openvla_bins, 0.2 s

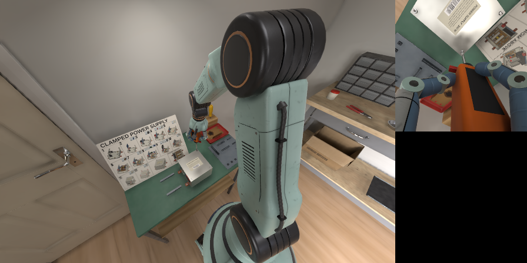R 3 29 721, -2 63 77, -73 -54 42, 33, tips 0 -15 144, 33 11 145, -19 15 146. Base. Camera 769, 0 -68 -73

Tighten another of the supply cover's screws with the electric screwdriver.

128 122 120 128 128 127 33 128 128 128 128 128 128 129 129 128 128 128 128
